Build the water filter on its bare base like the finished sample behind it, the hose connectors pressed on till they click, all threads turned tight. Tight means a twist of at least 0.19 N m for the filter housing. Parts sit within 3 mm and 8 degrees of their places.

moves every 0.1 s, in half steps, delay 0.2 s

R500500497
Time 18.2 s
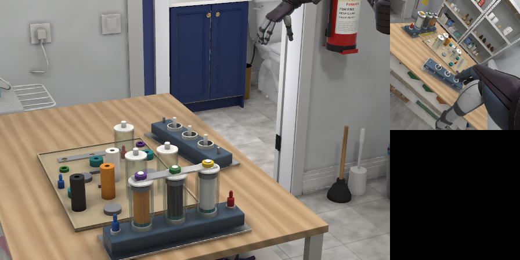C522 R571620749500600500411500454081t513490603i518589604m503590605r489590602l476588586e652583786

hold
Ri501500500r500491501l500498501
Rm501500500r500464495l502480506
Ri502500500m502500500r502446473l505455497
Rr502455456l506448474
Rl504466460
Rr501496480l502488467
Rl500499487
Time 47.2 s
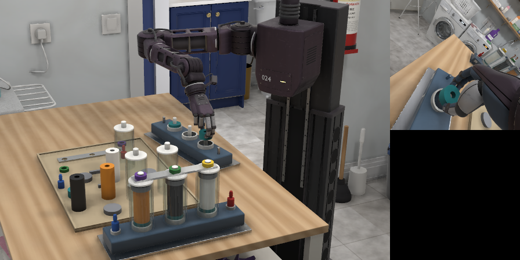C522 R515681704501600500537500407032t512514604i520559605m505559605r491536547l482535542e470633782

R503510500
R502510499
R503510500
R503510500
R503510500
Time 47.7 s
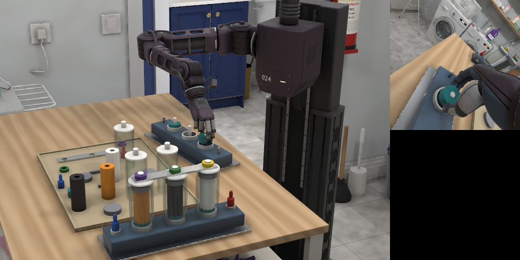C522 R515683704501600500537500407032t512514604i520559605m505559605r491536547l482535542e470635781

R502510499
R502510499
R503510500
R503506500
hold
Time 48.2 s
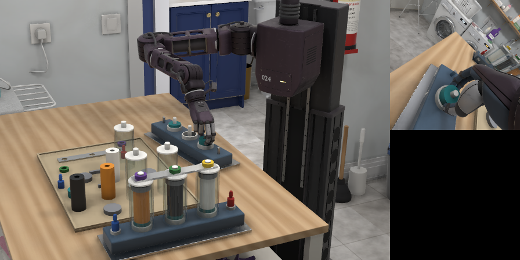C522 R515686704501600500538500407032t512514604i520559605m505559605r491536547l482535542e470636781

hold
Rt500508499i500497499m500496499
Rt500501500i500500501m500499500
R502498499t500498500i500502500m500502500
R500494497t500496500i500504500m500505500
R489480496500504503500t500493500i500510500m500511500r500500501l500500501
R472466493500508503500t500494500i500509500r501497503l500498504
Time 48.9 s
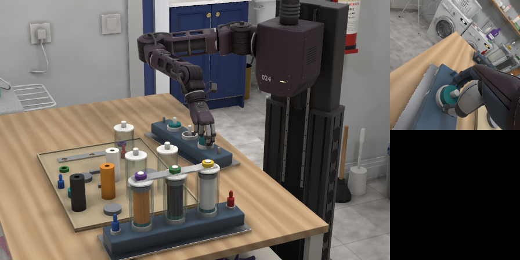C522 R515686704501600500537500407035t512512604i520560606m505559605r491536547l482535542e470636781

R442462486500520500500t500499500i500506500r500498505l500499503
R417470475500530500500r500499503l501499505
R399478461500538500500m501500500r500500502
R394482452500542500500t500502500r500501503l501499503
R397484442500544500500l500499502e503490473
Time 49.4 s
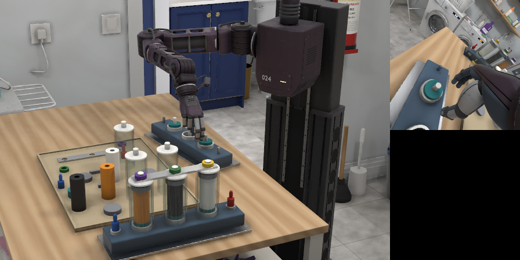C522 R504680701500600500526500404050t512507604i520570605m505570605r491534551l482534546e469633784

R404484432500544503500r500501503l500500501
R413484420500544503500r500500502l500500501
R423486413500546503500
R431490404498546501500e522492409
R441496397498544501500e532490396
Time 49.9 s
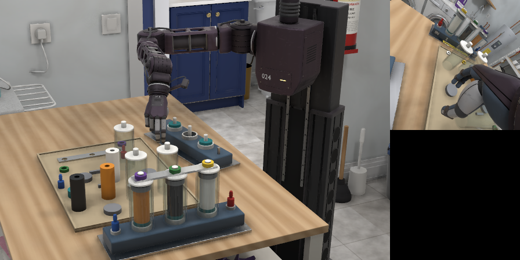C522 R480676687501600500491500400048t512509604i520570605m506570605r492535555l482533550e470631776

R451504390500542503500
R461512390500540503500
R475540409500532503500
R487564432500524503500
R494572462498514504500
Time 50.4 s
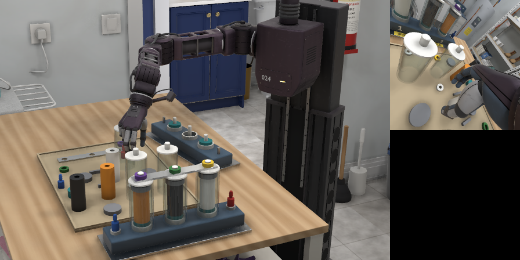C522 R465676662501600501456501410048t512509604i520570605m506570605r492534555l482533550e480631750

R500562480
R502536493498502501500
hold
R503502500
R503500500
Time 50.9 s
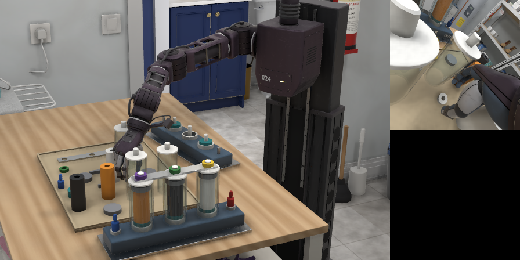C522 R462690653500600500446500416048t512509604i520570605m506570605r492534555l482533550e489638738

hold
R503502500t500505500i500495500m500495500
R503510500
R503516500t500505500i500495500m500495500
R503518500t500504500i500495500m500495500
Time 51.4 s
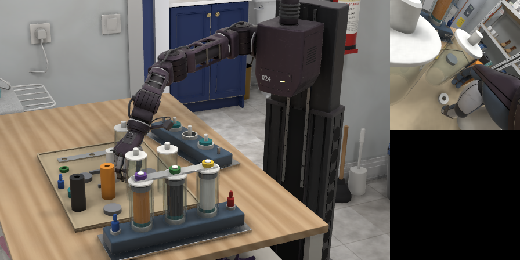C522 R462691653500600500446500416044t512511605i520568605m506567605r492534555l482533550e489639738

R503520500t500504500i500495500m500495500
R501524502t500504500m500497500
R503524500t500504499m500498499
R503518500t500502500m500499500
R503510500
